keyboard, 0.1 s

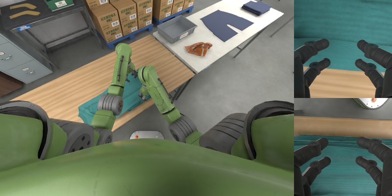R 4 648 306, 0 100 1, -77 1 -63, 44, tips 18 -30 147, 18 30 146, -18 30 146, -18 -30 147. L -130 647 465, 0 100 1, -77 1 -64, 44, tips 18 30 147, 18 -30 147, -18 -30 147, -18 30 147. Base. Head 0 66. Camera 1579, 0 91 40, 100 0 0

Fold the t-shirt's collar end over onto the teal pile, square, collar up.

R> a11 f2 s15 z4 thumb 0 -1 0 ring 0 -1 0 L> a11 f2 s16 z4 thumb 0 1 0 ring 0 1 0
